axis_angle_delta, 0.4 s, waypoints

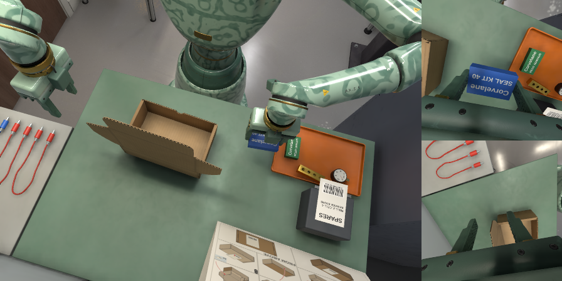R 556 -195 1014, 10 0 -100, -100 0 -10, 56. L 433 274 899, 1 0 -100, -17 99 0, 79. Base. Camera 741 188 1591, -34 -6 -94, -33 94 6

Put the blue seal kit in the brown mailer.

right position: 0.0 0.0 0.0; rotation: 0.97 0.24 0.07 0.1
left position: 2.2 -14.5 0.1; rotation: -0.07 -0.02 -1.00 7.7; gripper: 6.9
base: 0.0 0.0 0.0
